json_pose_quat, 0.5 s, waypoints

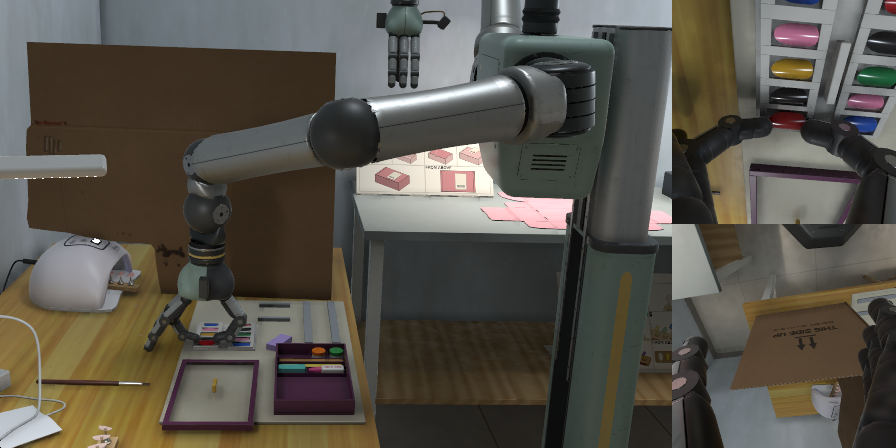R 279 -251 433, 0 0 -100, 0 100 0, 126, tips 0 -75 145, 23 74 147, 0 74 147, -23 74 147. L 615 220 16, 3 0 -100, -100 -9 -3, 21, tips 0 22 129, 23 -91 138, 0 -17 130, -23 -90 138. Base. Camera 385 1426 565, 1 -96 -27, -100 -2 3
{"right": {"position": [0.279, -0.251, 0.433], "rotation": [0.001, 0.000, -1.000, 0.000], "gripper": 0.126, "thumb": [0.000, -0.075, 0.145], "index": [0.023, 0.074, 0.147], "middle": [0.000, 0.074, 0.147], "ring": [-0.023, 0.074, 0.147]}, "left": {"position": [0.615, 0.220, 0.016], "rotation": [0.009, -0.737, 0.676, -0.009], "gripper": 0.021, "thumb": [0.000, 0.022, 0.129], "index": [0.023, -0.091, 0.138], "middle": [0.000, -0.017, 0.130], "ring": [-0.023, -0.090, 0.138]}, "base": [0.000, 0.000, 0.000]}

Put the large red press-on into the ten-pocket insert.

{"right": {"position": [0.279, -0.250, 0.433]}, "left": {"position": [0.615, 0.220, 0.015], "gripper": 0.022, "thumb": [0.000, 0.023, 0.129], "middle": [0.000, -0.018, 0.131]}}
